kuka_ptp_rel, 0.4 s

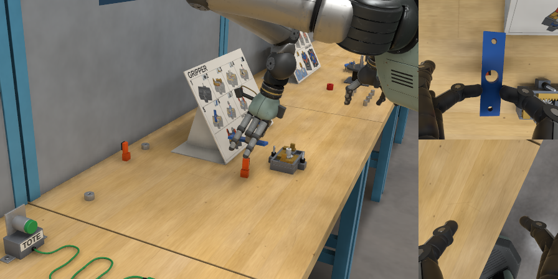R joints 108 41 -123 124 -72 -22 -73, 503 -247 143, 35 -18 -92, -44 -90 1, 89, tips 0 -54 146, 23 103 129, 0 53 147, -23 102 129. L joints 103 42 -123 132 -75 -21 -61, 417 248 108, 20 17 -97, 53 -85 -4, 21, tips 0 24 129, 23 -79 145, 0 -15 131, -23 -85 142. Torso joints 830. Base. Camera -632 969 619, 81 -45 -37, -47 -88 4

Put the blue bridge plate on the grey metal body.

R: PTP_REL {A1 0.01, A2 -0.05, A3 0.02, A4 -0.06, A5 -0.01, A6 0.06, A7 -0.02}
R: GRIP(89.2)
L: PTP_REL {A1 5.82, A2 -22.54, A3 1.19, A4 -4.89, A5 2.72, A6 11.76, A7 18.91}
L: GRIP(6.6)
L: SET_index({index_x 0.0, index_y 1.0, index_z -0.1})
L: SET_ring({ring_x 0.0, ring_y -1.2, ring_z -1.8})
